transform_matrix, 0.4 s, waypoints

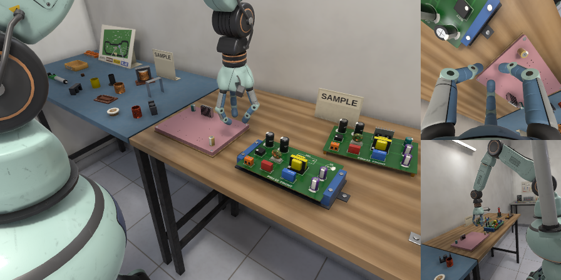R 455 67 87, 1 -1 -100, -43 90 -1, 33, tips 0 -25 146, 21 12 146, -21 12 146. Base. Camera -7 -439 467, 49 67 -55, 78 -62 -6
matrix: -0.905 -0.426 0.010 0.455 -0.426 0.905 -0.006 0.067 -0.007 -0.010 -1.000 0.087; gripper: 0.033; thumb: 0.000 -0.025 0.146; index: 0.021 0.012 0.146; middle: -0.021 0.012 0.146
base: 0.000 0.000 0.000

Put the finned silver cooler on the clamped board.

matrix: -0.539 -0.842 0.002 0.468 -0.842 0.539 -0.001 0.190 0.000 -0.002 -1.000 0.086; thumb: 0.000 -0.024 0.146; index: 0.022 0.012 0.147
